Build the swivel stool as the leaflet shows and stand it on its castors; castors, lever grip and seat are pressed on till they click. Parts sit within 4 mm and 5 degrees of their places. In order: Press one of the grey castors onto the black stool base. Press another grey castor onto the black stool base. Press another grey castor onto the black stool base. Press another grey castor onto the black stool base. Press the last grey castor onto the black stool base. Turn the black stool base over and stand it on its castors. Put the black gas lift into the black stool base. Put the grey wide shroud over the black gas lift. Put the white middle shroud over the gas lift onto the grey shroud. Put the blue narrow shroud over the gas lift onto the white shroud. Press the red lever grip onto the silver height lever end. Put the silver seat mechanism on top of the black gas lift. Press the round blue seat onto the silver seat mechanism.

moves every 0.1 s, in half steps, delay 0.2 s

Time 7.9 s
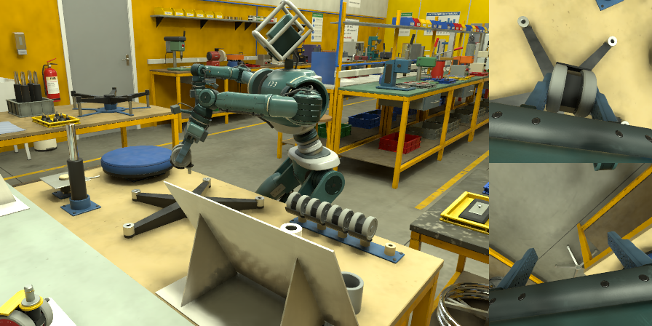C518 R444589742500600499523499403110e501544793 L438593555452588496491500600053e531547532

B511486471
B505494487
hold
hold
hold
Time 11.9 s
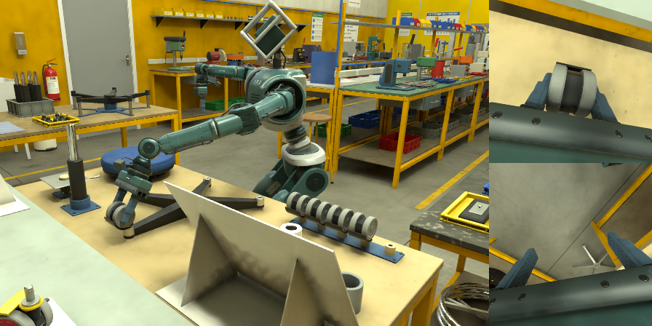C518 R445589760500600499512499401110e507544802 L410623499462584461428500569053e500559545

L503518501
hold
L503516501
L503508501
L503500501
L503496503
L503494503
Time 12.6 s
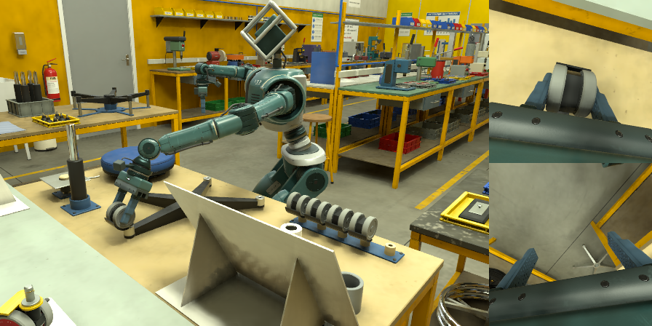C518 R445589760500600499512499401110e507544802 L410623499463584461428500569053e500559545

L503494501
L503492501
hold
hold
hold
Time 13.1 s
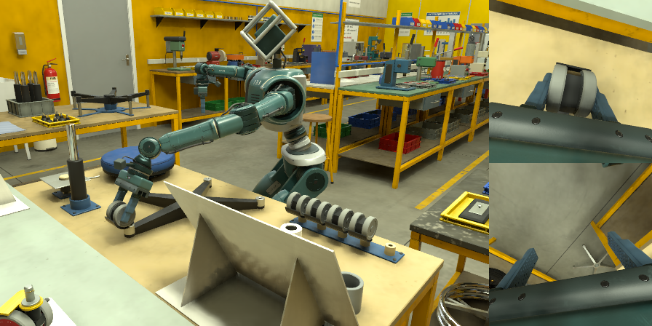C518 R445589760500600499512499401110e507544802 L411622499462583460427500569053e501558545

hold
L501496502502500499514
L501496502503500497513
L501498502503500497500
hold
L502504499
hold
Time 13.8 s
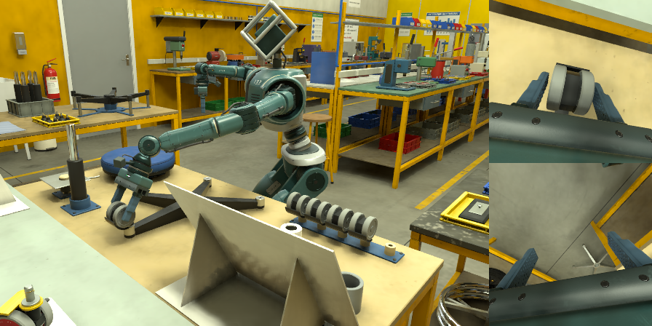C518 R445589760500600499512499401110e507544802 L410621499463584461428500569066e501558545

hold
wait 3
L502500499
hold
hold
hold
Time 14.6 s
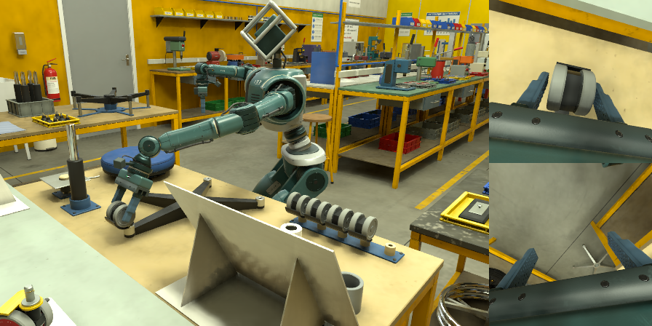C518 R445589760500600499512499401110e507544802 L411622499463584461427500569066e501558545

L500470500
L500438500
L503414501
Re500502500 L505408509e518460492
L520420533
L537442563
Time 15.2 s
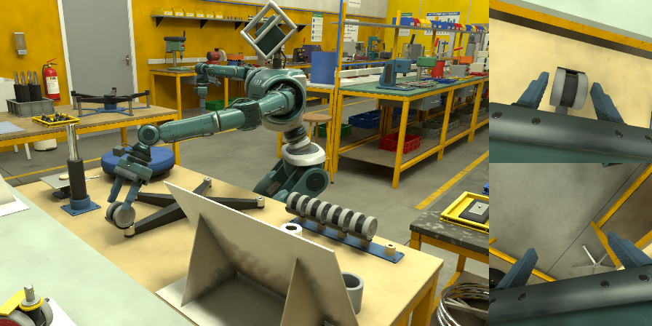C518 R445589760500600499512499401110e507544802 L411608499463584461428500569066e504552543

L549460578500500500500
L549468585
L549472587
L549472585
L542478572
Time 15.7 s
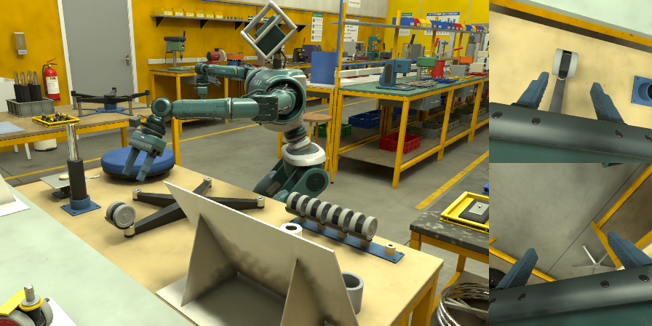C518 R445589760500600499512499401110e507544802 L422594517462584461428500569066e519548538

L532484555
L517492530
hold
hold
hold
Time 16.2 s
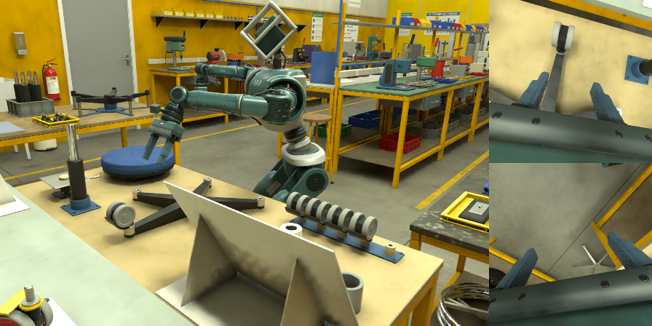C518 R445589760500600499512499401110e507544802 L430590531463584461428500569066e524549537

hold
hold
B500500504
B499501517
B499501534
B499501550
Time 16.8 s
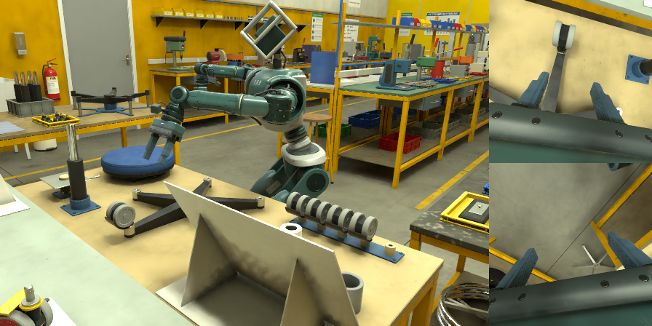C518 R444589758500600499514499401110e505544802 L433590529464584460426500568066e527549536

B499500561
B499501566
B499501566
B499501560
B500500548
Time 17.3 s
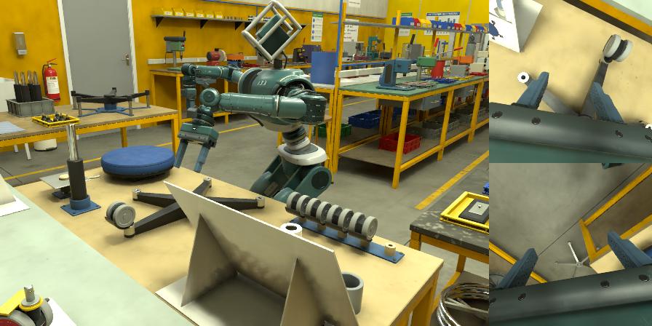C518 R428589735500600499535499406110e478544790 L467590508473584453414500550066e557549536

B500500533
B500500515
hold
hold
hold
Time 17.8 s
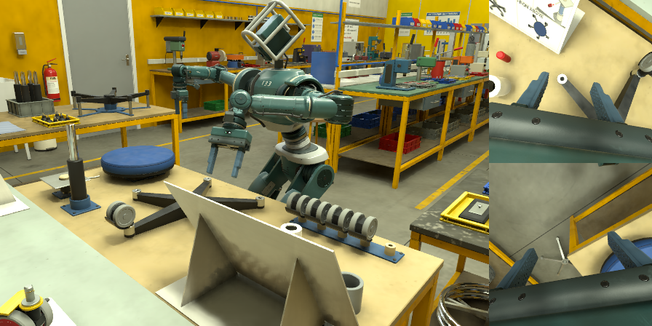C518 R422589722500600500544499410110e466544783 L484590501478584451409500541066e571549538

hold
hold
L525508510502504499492
L552516520505508496500
L575520527506512494500
L583524532506514494500
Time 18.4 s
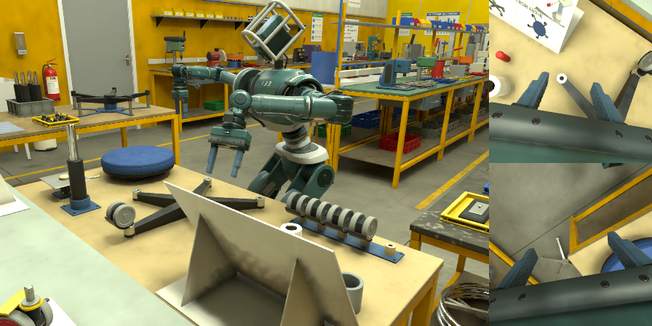C518 R422589722500600499544499410110e466544783 L487591503477585452410500543058e576550539

L590526534509514495500
L591526536509514495500
L591528536508514493500
L590528534508514493500e582526554
L590526534509514495500e581528561
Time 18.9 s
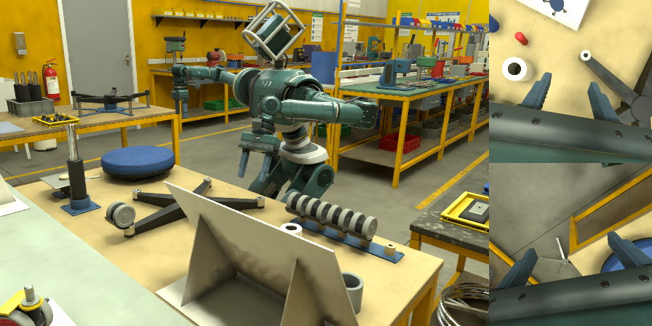C518 R422589722500600499544499410110e466544783 L510597511476589461416501554058e599555549

L588526535509516495500e574524565
L588526535508516493500e569520569
L586524534507514495500e562518574
L573520527507510495500e550516565
L554516521505508496500
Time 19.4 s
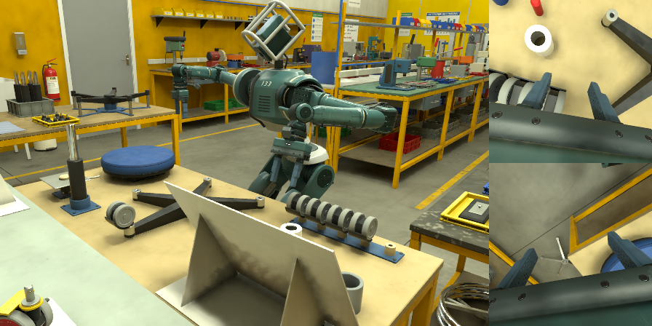C518 R422589722500600499544499410110e466544783 L533604521476592470424501565058e618562567

L529510511
L510504503502502499500
hold
hold
hold
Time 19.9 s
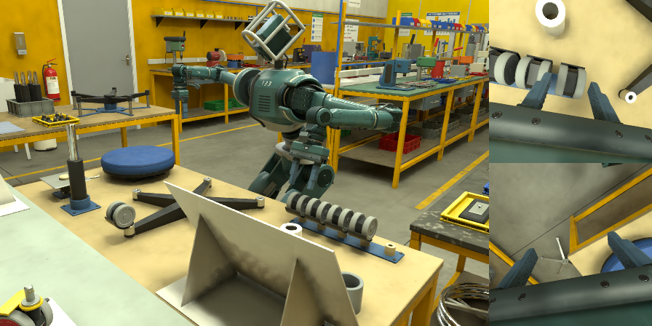C518 R422589722500600499544499410110e466544783 L543607524475594475428500569058e623563574

hold
hold
L498500501
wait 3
L496526501
L494552502
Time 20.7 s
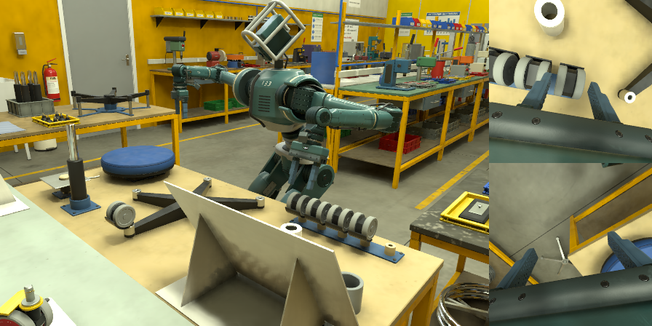C518 R422589722500600499544499410110e466544783 L543607524476594475428500569058e623563573

L496564501e500504500
L499560503e501508502
L501554502
L503546501
L503528501
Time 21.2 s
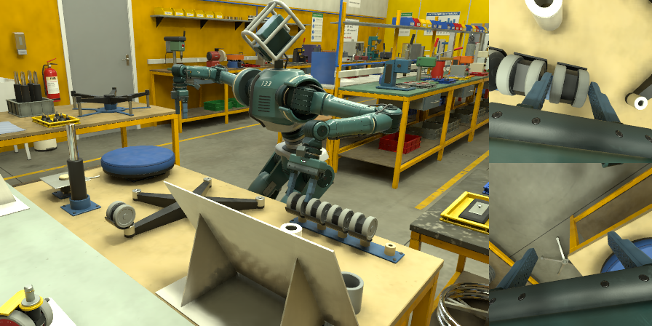C518 R422589722500600499544499410110e466544783 L542620525476594475428500569058e622563573

L501510502
hold
L500500500500500500460
L500500500500500500460
L500500500500500500460
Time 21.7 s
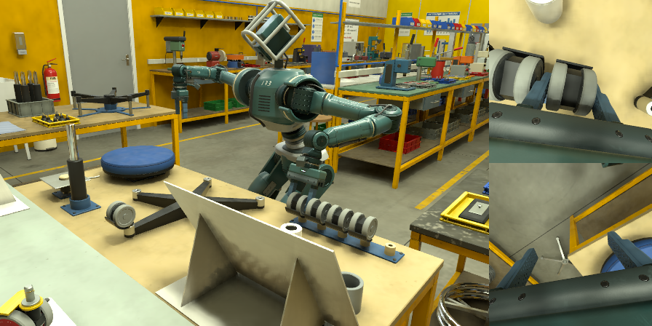C518 R422589722500600499544499410110e466544783 L542625525476594475428500569057e622563573

L500500500500500500490
L500500500500500500490
L500500500500500500490
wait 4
L499470498
L491444499e499502498
L457448511498502501500e482498472
L421470521498506501500e456496441
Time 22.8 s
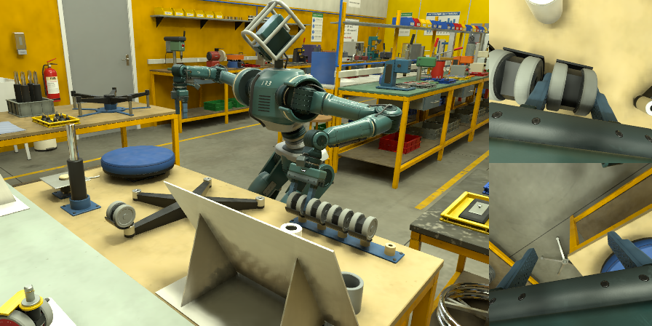C518 R422589722500600499544499410110e466544783 L542621525475594475428500569053e622563573

L398482529500508500500
L391484534501508502500
L389486534501508502500
L389486534499510503500
L389486534499510503500
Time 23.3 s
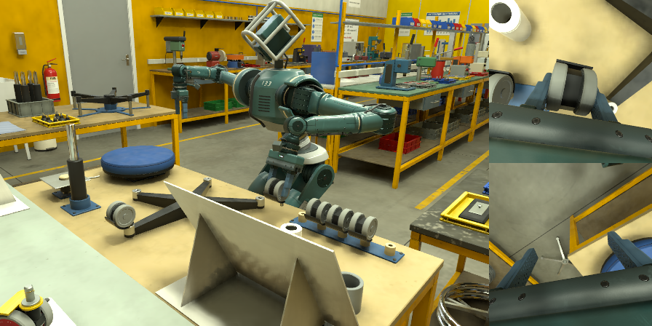C518 R422589722500600499544499410110e466544783 L520614532474593476431500573053e606559554

L391484534501508502500
L391484534501508502500
L389484534499508503500
L389484534499508503500e384468473
L391484534499508503500e384466483
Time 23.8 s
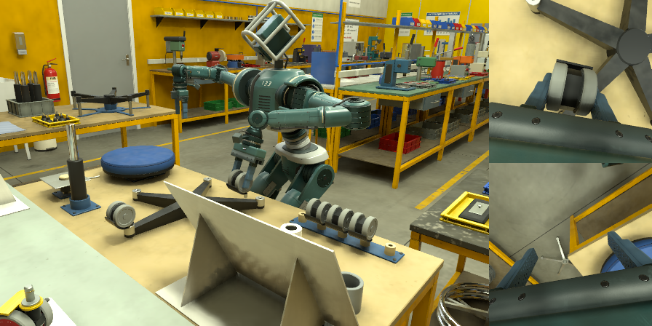C518 R422589722500600499544499410110e466544783 L490611540471593477437500578053e577552539

L391484534499510503500
L392488536501510502500
L392490536501508502500
L391492534499508503500
L389496534499510503500
